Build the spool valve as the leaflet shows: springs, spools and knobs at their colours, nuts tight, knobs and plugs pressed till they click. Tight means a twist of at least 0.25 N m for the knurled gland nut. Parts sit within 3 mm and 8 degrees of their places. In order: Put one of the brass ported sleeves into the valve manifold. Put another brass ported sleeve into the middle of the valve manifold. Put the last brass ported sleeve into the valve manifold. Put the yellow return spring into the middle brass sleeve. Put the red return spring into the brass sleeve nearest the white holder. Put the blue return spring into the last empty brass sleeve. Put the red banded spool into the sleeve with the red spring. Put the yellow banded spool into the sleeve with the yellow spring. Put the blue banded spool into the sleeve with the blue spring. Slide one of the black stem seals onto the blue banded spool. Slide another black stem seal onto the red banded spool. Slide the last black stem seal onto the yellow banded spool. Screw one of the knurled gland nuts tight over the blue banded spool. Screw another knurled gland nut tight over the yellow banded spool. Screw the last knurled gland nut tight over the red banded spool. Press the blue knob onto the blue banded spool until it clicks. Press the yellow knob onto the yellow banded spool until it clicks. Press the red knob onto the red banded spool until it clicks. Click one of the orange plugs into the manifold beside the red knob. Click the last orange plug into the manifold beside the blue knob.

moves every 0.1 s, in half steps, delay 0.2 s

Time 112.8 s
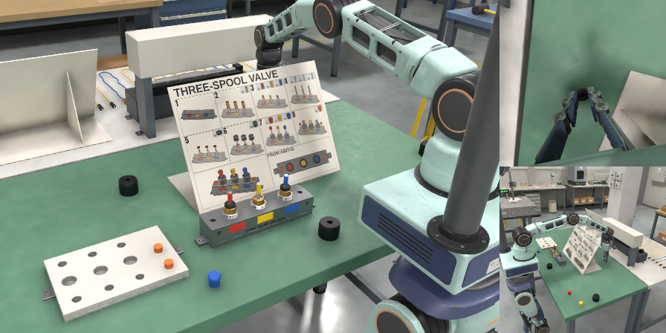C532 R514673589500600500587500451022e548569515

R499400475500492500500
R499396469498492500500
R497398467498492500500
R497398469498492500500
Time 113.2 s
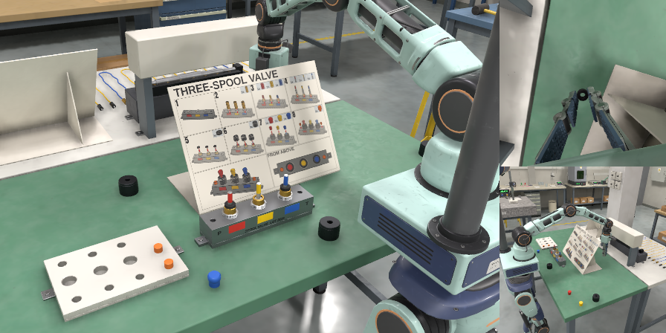C532 R514654585500600501589501455022e549554510

R499396467498492500500
R499394467498490500500
R497398467498490498500e507452461
R497400467498490498500e505456458
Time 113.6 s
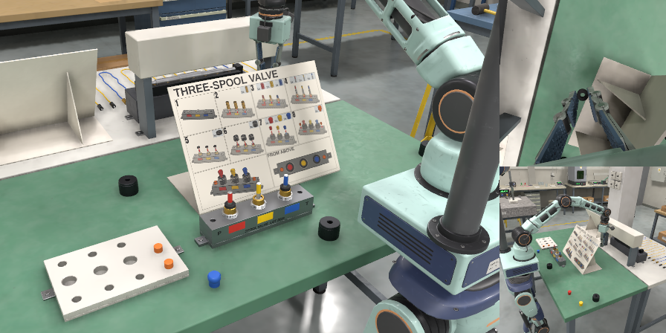C532 R514631578499600501592501461022e551538502

R497406460498490500500
R497416448498486500500
R496442427500480500500
R494470410500476500500
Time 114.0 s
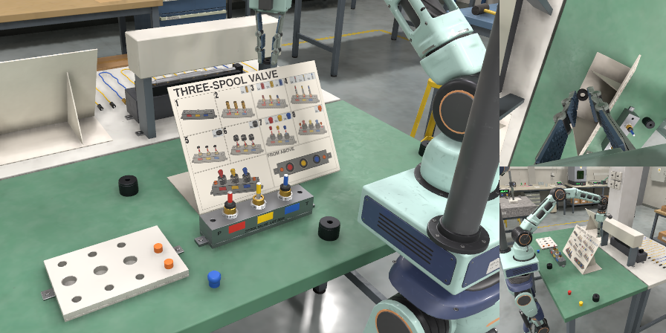C532 R513607568499600500595501470022e555525490

R492494400498472498500
R492510398498470498500
R493526396498472500500
R494538400498474500500
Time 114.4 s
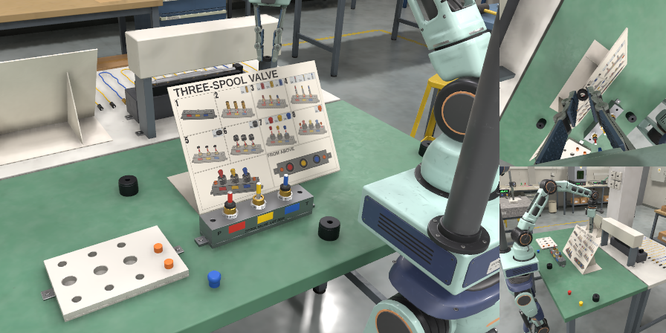C532 R512604550500600501599500487022e559515479

R493548402498472500500
R493550404500474500500
R493550404500474500500
R493550404498474500500
